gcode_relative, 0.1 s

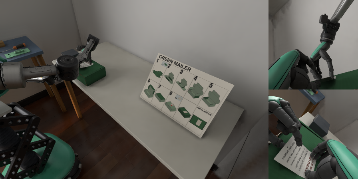R 620 -140 895, 1 0 -100, 22 98 0, 37, tips 15 20 125, 21 73 126, 4 72 125, -12 73 122, -28 75 109. L 543 -122 918, 89 -27 -37, -41 -14 -90, 18, tips 13 -20 124, 16 -64 125, 6 -43 72, -10 -41 63, -21 -39 57. Base. Camera -59 -918 1477, 66 36 -66, 49 -87 1

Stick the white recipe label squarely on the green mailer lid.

T1 G91 G1 X0.0 Y0.0 Z0.0 A0.0 B0.0 C0.0 S34.6
T1 M100 (index) 1.3 0.2 -0.6
T2 G91 G1 X0.0 Y0.0 Z0.0 A0.0 B0.0 C0.0 S19.3
T2 M100 (thumb) 1.2 -0.7 0.9
